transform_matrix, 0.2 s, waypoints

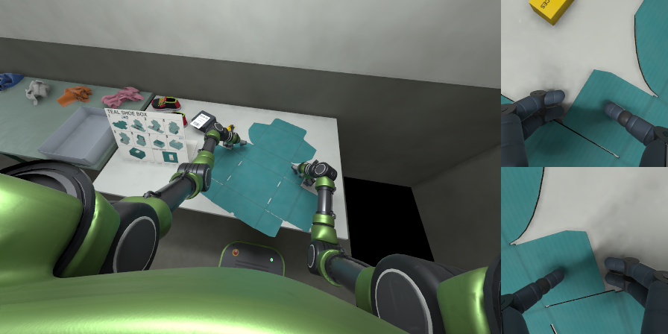R 572 -194 788, 15 -2 -99, -57 -82 -7, 53, tips 0 -36 132, 12 34 134, -12 35 134. L 731 224 791, 34 -2 -94, 11 -99 6, 52, tips 0 35 133, 12 -34 134, -12 -34 134. Base. Camera 100 12 1648, 49 9 -87, 18 -98 0
right matrix: 0.806 -0.571 0.153 0.572 -0.575 -0.818 -0.022 -0.194 0.137 -0.070 -0.988 0.788; gripper: 0.053; thumb: 0.000 -0.036 0.132; index: 0.012 0.034 0.134; middle: -0.012 0.035 0.134
left matrix: 0.933 0.110 0.343 0.731 0.125 -0.992 -0.023 0.224 0.338 0.064 -0.939 0.791; gripper: 0.052; thumb: 0.000 0.035 0.133; index: 0.012 -0.034 0.134; middle: -0.012 -0.034 0.134
base: 0.000 0.000 0.000

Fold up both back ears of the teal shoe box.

right matrix: 0.806 -0.572 0.154 0.574 -0.576 -0.817 -0.021 -0.188 0.138 -0.072 -0.988 0.786; middle: -0.012 0.034 0.134
left matrix: 0.933 0.110 0.343 0.728 0.126 -0.992 -0.025 0.219 0.337 0.066 -0.939 0.789; gripper: 0.053; index: 0.012 -0.033 0.135; middle: -0.012 -0.035 0.134
